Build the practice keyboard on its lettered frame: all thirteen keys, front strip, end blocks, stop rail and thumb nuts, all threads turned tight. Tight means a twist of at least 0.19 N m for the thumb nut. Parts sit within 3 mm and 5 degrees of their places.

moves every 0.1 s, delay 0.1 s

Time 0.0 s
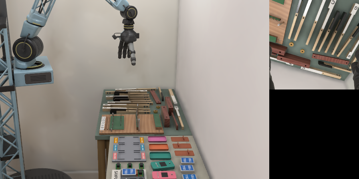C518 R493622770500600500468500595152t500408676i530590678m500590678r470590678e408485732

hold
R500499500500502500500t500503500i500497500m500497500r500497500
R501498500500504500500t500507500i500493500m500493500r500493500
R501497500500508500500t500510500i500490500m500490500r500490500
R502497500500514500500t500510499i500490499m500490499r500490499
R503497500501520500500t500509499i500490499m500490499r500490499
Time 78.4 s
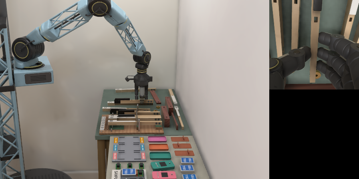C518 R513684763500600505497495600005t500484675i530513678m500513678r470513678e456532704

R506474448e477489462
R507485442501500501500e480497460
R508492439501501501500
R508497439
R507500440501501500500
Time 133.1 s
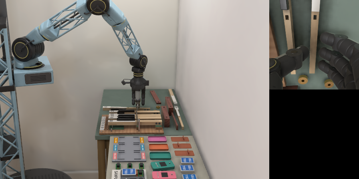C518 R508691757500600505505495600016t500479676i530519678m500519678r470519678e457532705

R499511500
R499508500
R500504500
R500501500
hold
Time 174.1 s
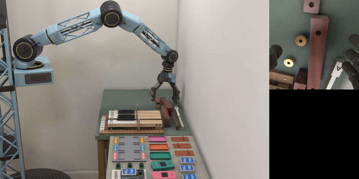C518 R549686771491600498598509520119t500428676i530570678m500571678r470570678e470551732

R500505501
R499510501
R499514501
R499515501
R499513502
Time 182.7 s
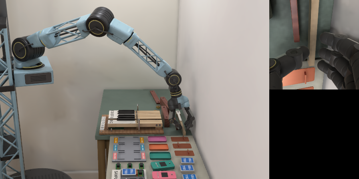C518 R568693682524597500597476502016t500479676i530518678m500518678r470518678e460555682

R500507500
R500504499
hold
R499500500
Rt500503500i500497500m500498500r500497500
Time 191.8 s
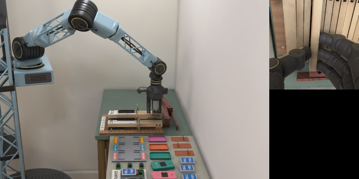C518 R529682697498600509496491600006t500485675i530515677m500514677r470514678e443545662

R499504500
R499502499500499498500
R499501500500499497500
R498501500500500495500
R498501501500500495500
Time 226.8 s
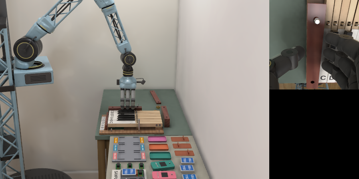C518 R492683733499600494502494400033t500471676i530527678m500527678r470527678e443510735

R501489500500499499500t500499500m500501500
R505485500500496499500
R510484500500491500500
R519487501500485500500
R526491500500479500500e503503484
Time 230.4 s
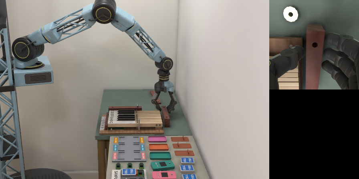C518 R547689735504600499600496503034t500470676i530527678m500528678r470527678e464543708

Rt500504500i500495500m500495500r500495500
Rt500499500i500495500m500495500r500499500
Rt500500501i500499500m500499500
Rt500511496i500495498m500495498r500494498
Rt500524491i500490496m500490496r500488496
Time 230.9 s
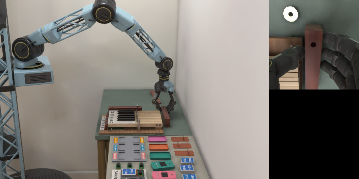C518 R547689735504600499600496503027t500471676i530522678m500522678r470523678e463542708

Rt500531486i500485494m500485494r500483494
Rt500529487
Rt500529487m500485494r500483494
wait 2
R500494500
R500488500
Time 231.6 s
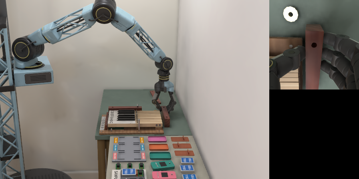C518 R547689735504600499600496503023t500475675i530521678m500521678r470522678e464543708

R500480500
R500474500e491487495
R501471500e490485495
R499471499
R496470495500504500500
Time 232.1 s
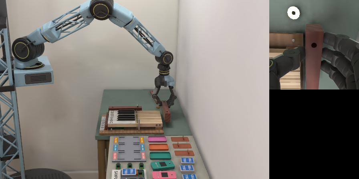C518 R547679735504600499600496503023t500475675i530521678m500521678r470522678e460537706

R491469489500509500500
R484473479500516500500
R478478472500522500500
R472484465499528500500
R469488459499532500500
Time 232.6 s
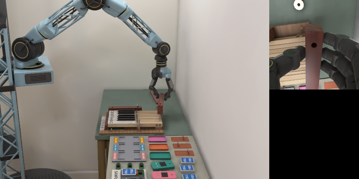C518 R541665727505600499598495482023t500475675i530521678m500521678r470522678e451524704

R466492456499535501500e478477496
R466495454500536501500
R465498454500536501500
R465499455499536501500
R467500457499534501500
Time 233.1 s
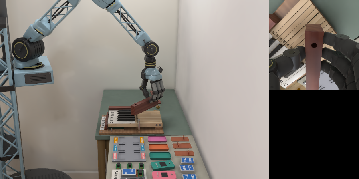C518 R523662704503600497569495427023t500475675i530521678m500521678r470522678e439512702

R469501459499532501500
R472502463499529500500
R476503469499525501500
R481503476499519501500e496498496
R486504481499515501500
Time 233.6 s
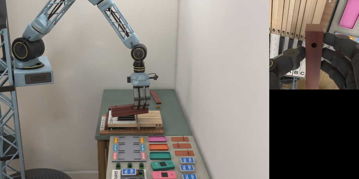C518 R508663684501600495519495402023t500475675i530521678m500521678r470522678e433506702

R490505487499510501500
R494505494500505501500
R498503498
hold
hold
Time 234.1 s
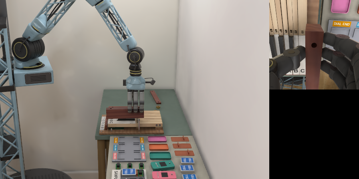C518 R503666678499600495503495400023t500475675i530521678m500521678r470522678e433507700

hold
R500501501499500501500
R500502500
R501503501500501502500
R500503500
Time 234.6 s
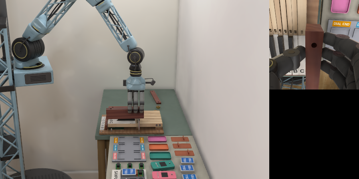C518 R503666678499600494503494400023t500475675i530521678m500521678r470522678e434507700

R500505500
R499506500
R499506500
R500506499
R500506500
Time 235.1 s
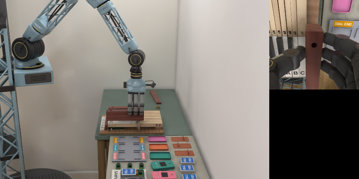C518 R503669678498600494503494400023t500475675i530521678m500521678r470522678e436509700

R500506500
hold
R500501500
hold
hold
R500501500
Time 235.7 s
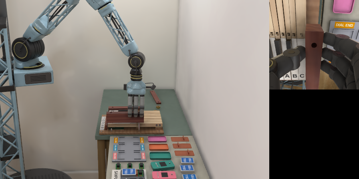C518 R503672678498600494503494400023t500475675i530521678m500521678r470522678e438511700

R499504500
R500509500
R500513500
R500514500
R500513501500501500500
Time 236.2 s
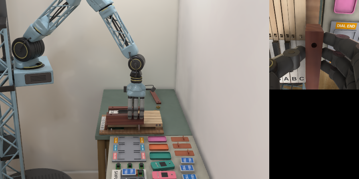C518 R503676678498600494503494400023t500475675i530521678m500521678r470522678e440513699

R500511501
R500509501499501500500
R500507500
R499505500
hold
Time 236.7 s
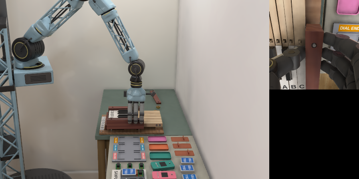C518 R503682678498600493501493400023t500475675i530521678m500521678r470522678e444517700

R500500500
hold
hold
Rt500522491i500489496m500488496r500487495
Rt500508498i500496499m500496499r500496499
R499500500t500499500i500501500m500501500r500501500
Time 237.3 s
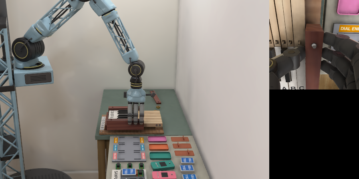C518 R503682678498600493501493400023t500475675i530521678m500521678r470522678e444517700

hold
R500499500i500501500m500501500r500501500
Rt500500499
Rt500499500i500502500m500502500r500502500
Rt500498500i500503500m500503500
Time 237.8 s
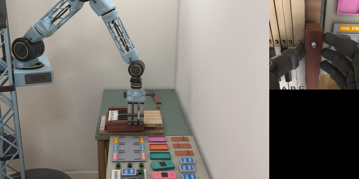C518 R503682678498600493501493400027t500473675i530523678m500524678r470524678e444517700

Ri500504500m500503500r500503500
hold
hold
Rm500501500
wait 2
R500496500
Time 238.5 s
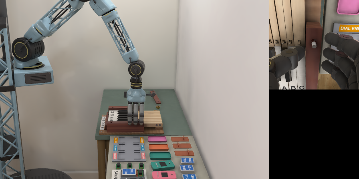C518 R503682678498600493501493400033t500471675i530527678m500527678r470527678e444517700

R500491500
R500483500e489490497
R499479500e487487497
R500481499e489489500
R500487501e493493501
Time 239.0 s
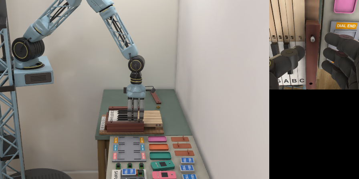C518 R503675678498600493501493400033t500471675i530527678m500527678r470527678e440513699

R500494501e497497500
R500497500e499498500
hold
hold
Rt500496502i500505502m500503501r500505501
Rt500482506i500521504m500518505r500530504
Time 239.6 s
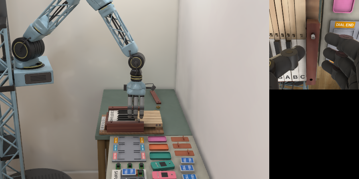C518 R503673678498600493501493400034t500470676i530528678m500528678r470528679e438511700

Rt500459506i500555501m500540505r500565498
Rt500444500i500581484m500554500r500578485
Rt500456497i500566481m500545495r500559480
Rt500474495i500538483
Rt500485494i500516489r500516489
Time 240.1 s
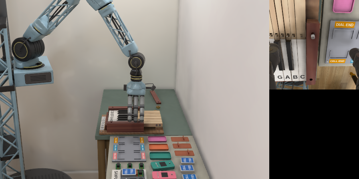C518 R503673678498600493501493400144t500417680i530610668m500584681r470610668e438511700

Rt500492496i500511492r500509493
Ri500509493r500507495
R500499502t500501499m500497499r500506496
R501498506501498500500t500506500m500494500
R503496514501495500500t500509500m500491500
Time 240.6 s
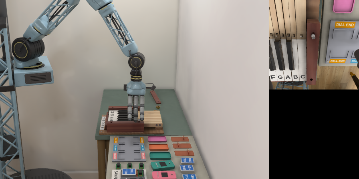C518 R503672679498600494502494400152t500411676i530625657m500586678r470625657e438511700

R506496522500492500500t500510500m500490500
R508497532500489500500t500510500m500490500
R509498538500487500500t500508500m500490500
R510498540501486500500t500507499m500490499
R510498541501486500500t500506499m500489499
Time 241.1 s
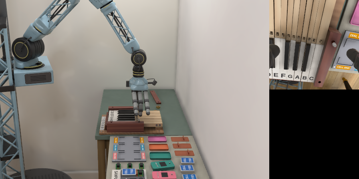C518 R507671693499600494519494402125t500424676i530625657m500572679r470623658e439510705

R510499541501486500500t500507500m500489500
R510499541501486500500t500507500m500490500
R511499541501486500500t500508500m500489500
R511499541501486500500t500509500m500489500
R510500541501485500500t500509500m500489499e506504511
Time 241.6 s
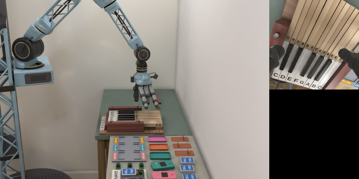C518 R512670715500600495544496410099t500433676i530625657m500555678r470623658e441510713

R510500540501486500500t500509500m500488494e506505510
R510499541501486500500t500509500m500488489e507505511
R511499541500486500500t500509500m500489485e507505512
R511500541500485500500t500509500m500490488e508506513
R510501540501486500500t500509497m500491493
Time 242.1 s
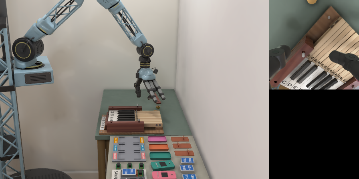C518 R518670736501600496566496425067t500445676i530625657m500536664r470623658e445513720

R510500540501486500500t500510491m500492497
R511499541501486500500t500511487m500497499
R510500542501486500500t500511485m500497500
R510501540501486500500t500510489m500498500
R510501540501485500500t500509494
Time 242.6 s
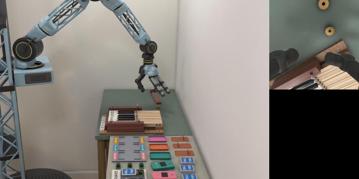C518 R523670757501600497583498444042t500463662i530625657m500528660r470623658e449517727

R510502540501486500500t500507498e511514511
R510503541501486500500t500496504i500499500m500497499r500501499e511515512
R511503541500486500500t500502501i500497503m500487495r500499501e511515514
R510504541500486500500t500503500i500500499m500500501r500502498
R510505541501486500500i500501499m500503501
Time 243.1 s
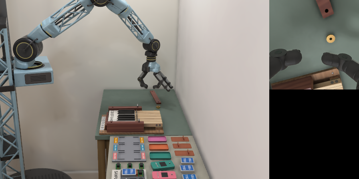C518 R529672781501600498596498470027t500469659i530624658m500519658r470622659e456526736

R510507539501486500500
R510508539501486500500m500503501r500503497
R510510539500486500500
R510512540500486500500
R510515538501487500500
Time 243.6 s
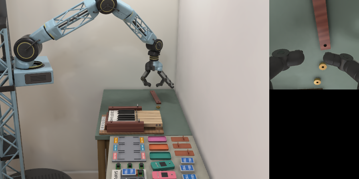C518 R534676799500600499600500493031t500471658i530621660m500526660r470622659e461535744

R509519536501488500500
R508523530500489500500e512531516
R506527525500491500500
R504526516501495500500
R502520507501498499500
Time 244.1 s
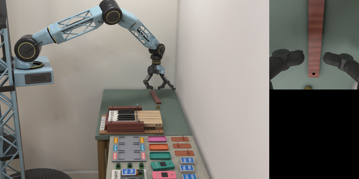C518 R538687816499600499599501513031t500471658i530621660m500526660r470622659e468551754

R500512501
R500504500
hold
hold
hold
R500504500
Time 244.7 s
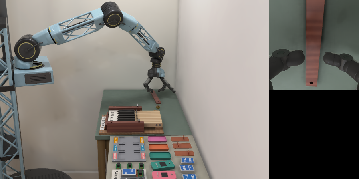C518 R539692817500600500599500514031t500471658i530621660m500526660r470622659e469555756

R500508500
R499514500500499500500
R499517500
R499518500
R500515500
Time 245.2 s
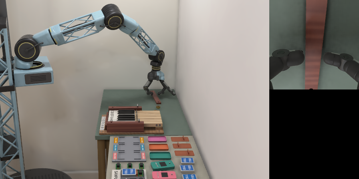C518 R538698817500600500599500515031t500471658i530621660m500526660r470622659e470558756

R500511500
R500508500
hold
hold
Rt500502500m500498500r500502498
Rt500505500m500495500
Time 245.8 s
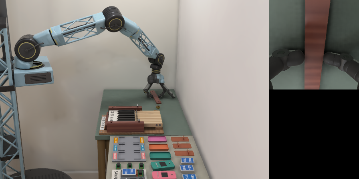C518 R539702817500600500599500515030t500472658i530621660m500526660r470622659e471562758

hold
Rt500503499i500503498m500495498
Rt500510495i500499500m500484492r500499500
Rt500516491i500496504m500474484r500496503
Rt500517490i500492506m500472483r500493506
Rt500518491i500492506m500472484r500492506
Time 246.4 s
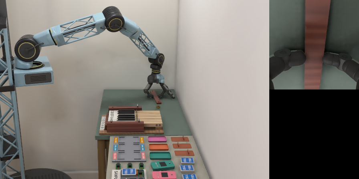C518 R539702817501600500599500515025t500475657i530619661m500523659r470618662e471561758

Ri500492506r500492506
Ri500492505r500492506
Ri500492505r500492506
R499501499i500492505
R499497499i500492505
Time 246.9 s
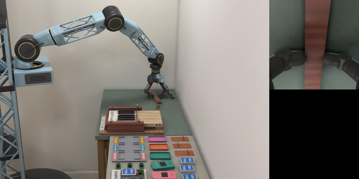C518 R539702817502600500599498515025t500475657i530613666m500523659r470614666e470560758

R499491499
R499480498i500492505
R498470494i500492505e496481489
R495462483500501501500i500492504e493471481
R492461471i500491504e489464474
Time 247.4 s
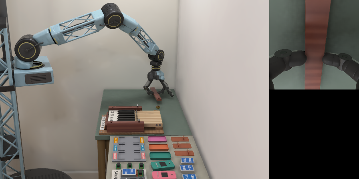C518 R538694816501600500599499515025t500475657i530604672m500523659r470609670e469555755

R489465458500501500500e487461468
R486473451500502500500e486463464
R485481446e487469463
R485487445500502501500
R485491444
